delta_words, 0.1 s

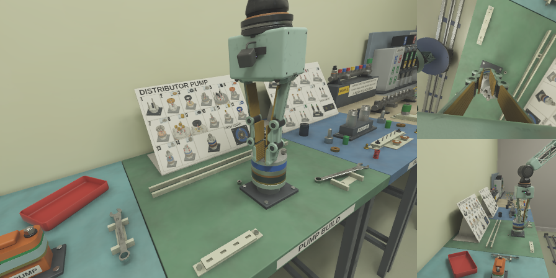R 109 207 410, 0 100 0, -68 0 73, 19. Base. Camera 344, -3 37 93, 100 9 0

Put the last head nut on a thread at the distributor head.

R up 11 near 1 tipaway 0 B500500500
